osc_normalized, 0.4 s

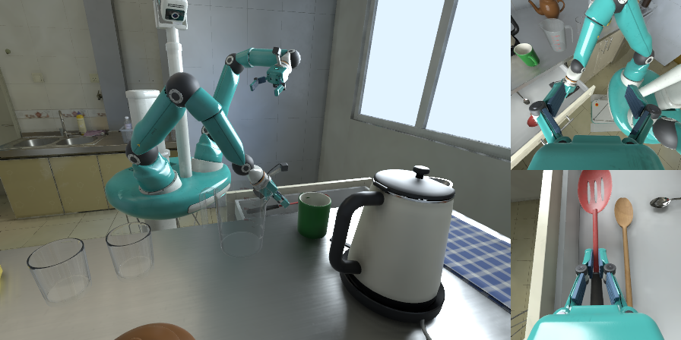R 532 30 82, 43 54 -72, 72 -69 -9, 8. L 386 113 470, -10 -86 -51, -99 4 13, 96. Camera 859 -737 525, -48 80 -36, 86 51 1

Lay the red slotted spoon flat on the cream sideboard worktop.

[0.056, -0.215, 0.522, 0.173, -0.066, -0.051, 1.00, 0.000, 0.000, 0.000, 0.000, 0.000, 0.000, -1.00]
